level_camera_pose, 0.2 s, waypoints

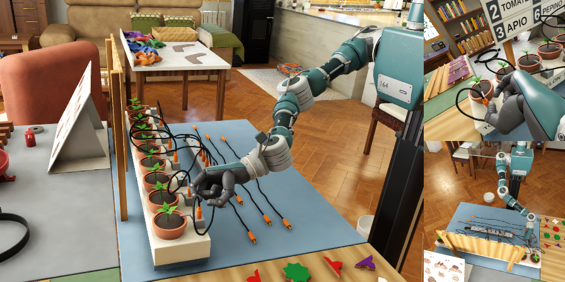R 4 493 703, -40 56 -73, -89 -3 46, 5, tips 20 32 107, 19 60 108, 6 45 63, -10 43 56, -22 42 50. Base. Camera 1414, 2 42 91, 100 -5 0
R501623426460556427411497546005t500500500i500500500m500500500r500500500l500500500 B500500500

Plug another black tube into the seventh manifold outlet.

R503611431464564432409493542010t499496500i500504500m500498507r500497505l500498505
